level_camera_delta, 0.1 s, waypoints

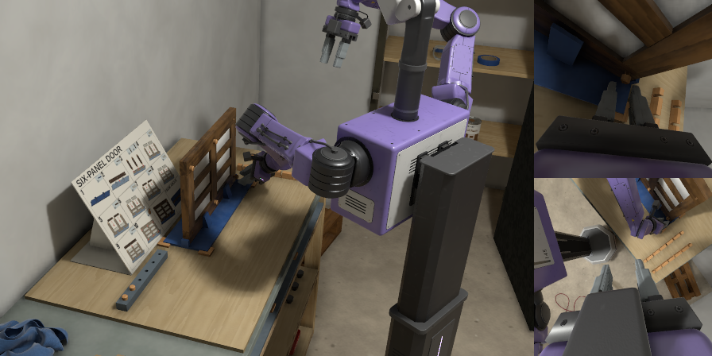R 206 579 1730, -25 94 -23, -69 0 72, 40. L -48 1023 1806, -61 66 45, 12 -48 87, 24. Base. Camera 1924, 1 49 87, 100 -3 0

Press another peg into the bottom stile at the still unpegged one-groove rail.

R500500500500500500500 L499501499500500501500 B500500500
